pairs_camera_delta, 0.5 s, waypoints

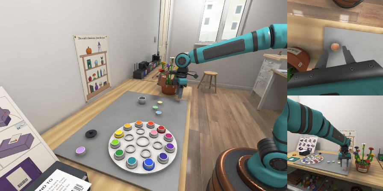R 229 -5 869, -2 91 42, 1 42 -91, 46. Camera 417, 2 -91 -42

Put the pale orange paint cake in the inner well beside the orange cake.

position x=+0 y=+27 z=+12
